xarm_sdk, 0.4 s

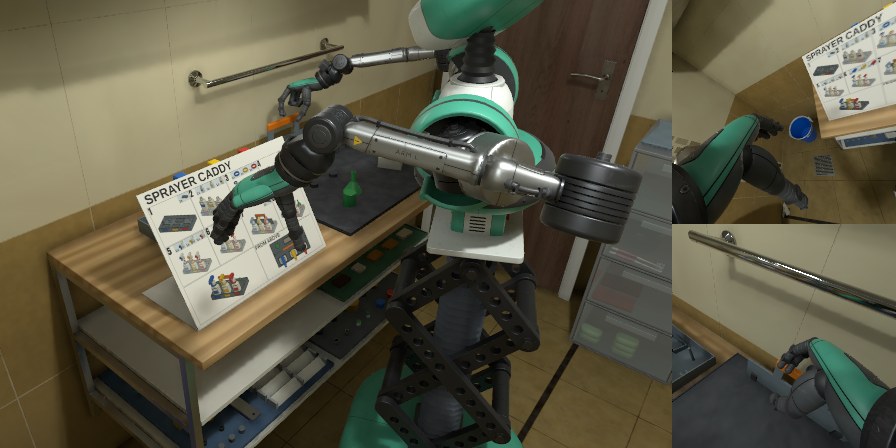R 570 -465 185, 20 38 -90, 98 -16 15, 38, tips 15 20 124, 24 73 126, 6 73 125, -10 40 66, -21 39 59. L 301 437 335, -1 0 -100, -100 0 1, 96, tips 15 12 123, 21 -106 124, 4 -106 125, -12 -107 122, -28 -104 102. Base. Camera 22 1106 797, 20 -83 -52, -96 -26 4
right.set_servo_cartesian([570.2, -464.8, 185.0, 170.5, -23.7, 84.5])
right.set_gripper_position(341)
right.move_thumb(14.8, 19.9, 124.1)
right.move_index(23.8, 73.5, 125.9)
right.move_middle(6.2, 73.3, 125.4)
right.move_ring(-10.3, 40.0, 66.0)
right.move_little(-21.2, 39.4, 59.2)
left.set_servo_cartesian([300.8, 437.4, 335.4, 179.6, 0.1, -90.2])
left.set_gripper_position(850)
left.move_thumb(15.1, 12.0, 123.1)
left.move_index(21.1, -105.7, 124.2)
left.move_middle(4.0, -106.2, 125.3)
left.move_ring(-12.5, -106.9, 121.5)
left.move_little(-28.1, -104.4, 102.2)
base.move(0.0, 0.0, 0.0)

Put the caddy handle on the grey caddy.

right.set_servo_cartesian([596.7, -536.6, 181.4, 168.4, -29.1, 74.2])
right.move_thumb(14.8, 19.3, 124.2)
right.move_index(23.8, 74.1, 125.5)
right.move_middle(6.2, 74.0, 124.9)
right.move_ring(-10.4, 39.9, 65.9)
right.move_little(-21.5, 39.4, 58.5)
left.set_servo_cartesian([301.1, 437.6, 335.2, 179.6, 0.1, -90.2])
